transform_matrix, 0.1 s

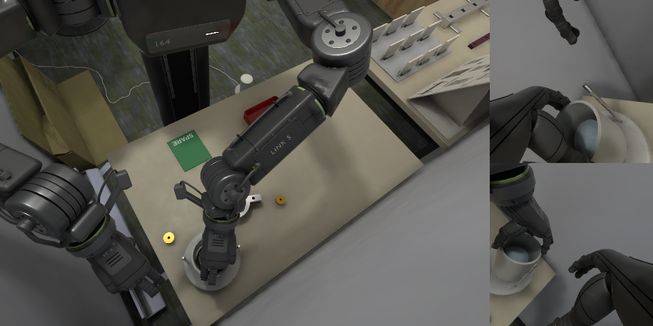R 557 -227 202, -1 0 -100, 93 36 0, 73, tips 13 -4 104, 20 82 105, 6 82 105, -8 34 55, -18 33 50. L 579 -109 127, 0 0 -100, -90 43 0, 77, tips 12 4 104, 20 -85 104, 5 -85 105, -8 -36 47, -18 -35 42. Base. Camera 640 -125 722, -35 24 -90, 38 92 10
right matrix: -0.356 0.934 -0.005 0.557 0.934 0.356 0.001 -0.227 0.003 -0.005 -1.000 0.202; gripper: 0.073; thumb: 0.013 -0.004 0.104; index: 0.020 0.082 0.105; middle: 0.006 0.082 0.105; ring: -0.008 0.034 0.055; little: -0.018 0.033 0.050
left matrix: -0.431 -0.902 -0.003 0.579 -0.902 0.431 -0.004 -0.109 0.005 0.001 -1.000 0.127; gripper: 0.077; thumb: 0.012 0.004 0.104; index: 0.020 -0.085 0.104; middle: 0.005 -0.085 0.105; ring: -0.008 -0.036 0.047; little: -0.018 -0.035 0.042
base: 0.000 0.000 0.000

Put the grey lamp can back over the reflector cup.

right matrix: -0.356 0.935 -0.005 0.557 0.935 0.356 0.001 -0.227 0.003 -0.004 -1.000 0.202; middle: 0.005 0.082 0.105; little: -0.017 0.033 0.050
left matrix: -0.431 -0.902 -0.003 0.578 -0.902 0.431 -0.004 -0.107 0.005 0.001 -1.000 0.125; gripper: 0.062; thumb: 0.014 -0.039 0.100; index: 0.018 -0.059 0.105; middle: 0.005 -0.063 0.104
